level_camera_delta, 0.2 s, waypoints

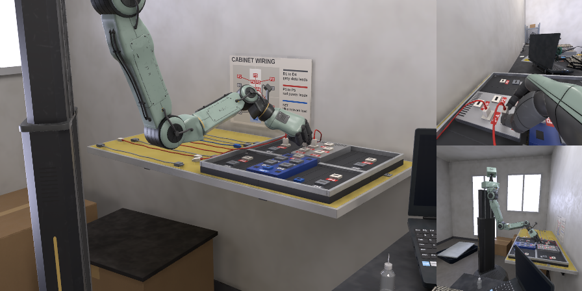R 287 444 1815, 44 75 49, 75 0 -67, 4, tips 21 41 149, 21 74 151, 8 54 76, -13 52 67. Base. Camera 531, -1 24 97, 100 2 0

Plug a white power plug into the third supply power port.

R498504501500503501496t501510498i501490497m500500500r500500500 B500500500
